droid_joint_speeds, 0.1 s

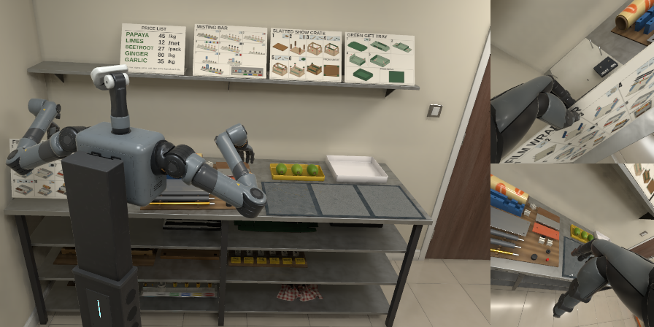R joints 2 65 1 138 49 -83 43, 489 -302 347, 0 -1 -100, 100 -1 0, 96, tips 17 -13 122, 29 106 123, 6 107 125, -18 107 121. L joints -19 58 42 102 60 -91 6, 357 656 313, -22 -9 -97, -90 -37 23, 0, tips 17 -38 123, 24 -51 125, 6 -51 124, -13 -50 120. Torso joints 835. Base. Camera -1031 -840 1131, 85 29 -43, 35 -94 6

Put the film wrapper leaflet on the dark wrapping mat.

[-0.01, 0.00, 0.01, 0.01, 0.00, 0.00, 0.00, 0.00, 0.000, 0.000, 0.000, 0.000, 0.000, 0.000, 0.000, 0.000, 0.000, 0.000, 0.000, 0.000, 0.02, 0.03, 0.03, -0.01, 0.02, -0.04, 0.00, 1.00, 0.000, 0.000, 0.000, 0.000, 0.000, 0.000, 0.000, 0.000, 0.000, 0.000, 0.000, 0.000, 0.000, 0.000, 0.000, 0.00]
